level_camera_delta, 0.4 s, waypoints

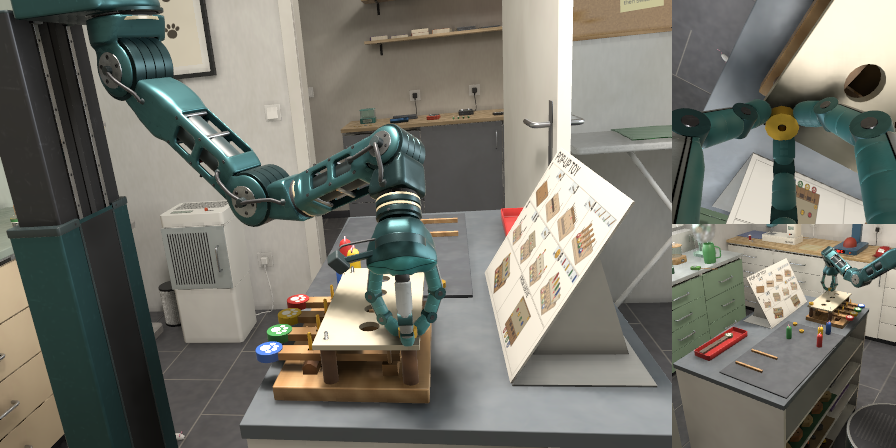R 62 357 686, 1 100 1, 11 -1 99, 20, tips 0 -21 151, 15 9 151, -15 9 151. Base. Camera 466, -3 28 96, 100 10 0

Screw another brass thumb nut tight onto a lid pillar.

R501500500500593501489t500507497i491495496m511494494 B500500500
